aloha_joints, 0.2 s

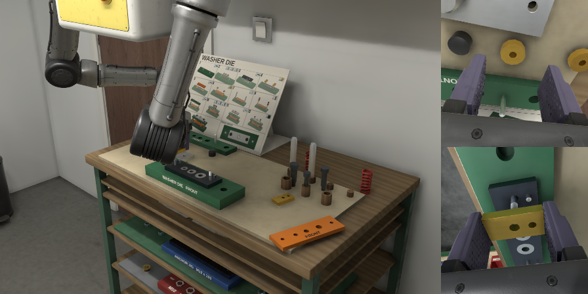R joints -19 -8 -47 105 -20 -97 132, 175 68 110, 0 0 -100, 100 -1 0, 56. L joints -2 35 -29 102 29 -83 31, 341 286 74, 0 0 -100, 0 100 0, 56. Torso joints 591. Base. Camera -620 -875 635, 66 64 -39, 69 -73 -1
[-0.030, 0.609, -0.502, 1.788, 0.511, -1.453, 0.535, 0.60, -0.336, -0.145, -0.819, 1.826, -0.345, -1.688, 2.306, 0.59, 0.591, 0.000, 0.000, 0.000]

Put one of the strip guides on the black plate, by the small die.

[-0.030, 0.609, -0.502, 1.788, 0.511, -1.453, 0.535, 0.60, -0.335, -0.143, -0.815, 1.812, -0.341, -1.674, 2.306, 0.49, 0.591, 0.000, 0.000, 0.000]
